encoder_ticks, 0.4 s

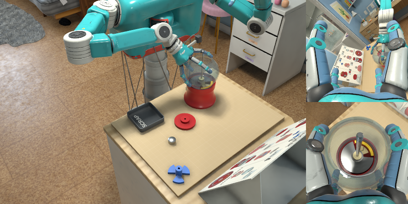R joints 86 62 -72 129 -116 53 3, 454 -78 155, 48 52 -71, 20 -85 -49, 125, tips 0 -69 123, 70 0 122, 0 69 122, -68 0 123. L joints 57 31 12 133 -95 80 -76, 375 118 410, 35 -93 -7, -94 -35 0, 126, tips 0 73 123, 73 0 123, 0 -73 123, -73 0 123. Torso joints 377. Camera 1170 -707 863, -64 37 -68, 53 85 -4
3028,2758,1231,3512,733,2647,2080,125,0,-69,123,70,0,122,0,69,122,-68,0,123,2695,2399,2182,3556,962,2962,1180,126,0,73,123,73,0,123,0,-73,123,-73,0,123,377

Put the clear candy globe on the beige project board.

3034,2760,1234,3510,744,2649,2076,109,0,-56,127,47,0,127,0,45,127,-48,0,127,2694,2399,2183,3556,962,2962,1180,126,0,73,123,73,0,123,0,-73,123,-73,0,123,377
